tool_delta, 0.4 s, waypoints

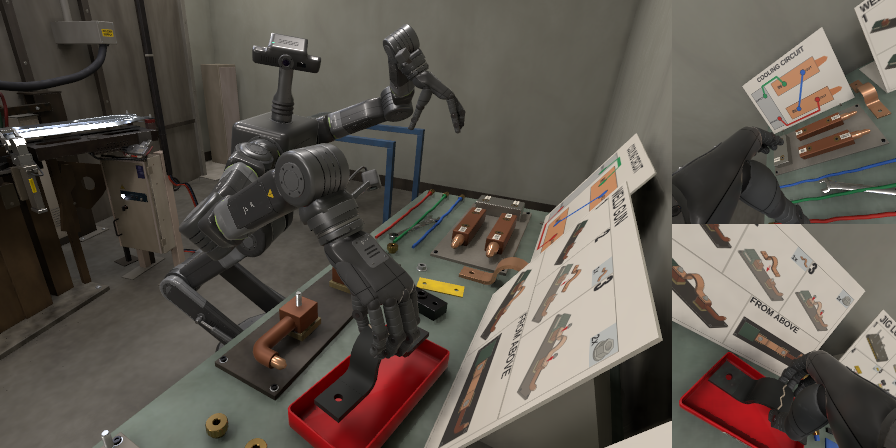R 60 330 402, 0 100 0, 76 0 -65, 34, tips 16 22 124, 21 72 125, 4 72 125, -12 67 122, -28 69 109. L 258 170 1019, 0 100 0, -96 0 28, 96, tips 15 12 123, 21 -106 124, 4 -106 125, -13 -107 122, -28 -104 102. Base. Camera 437, 0 40 92, 100 -1 0

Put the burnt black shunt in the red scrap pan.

R499499525500500501485t500527492i499485496m500491497r500497499l500499500 L500500500500500500500 B500500500
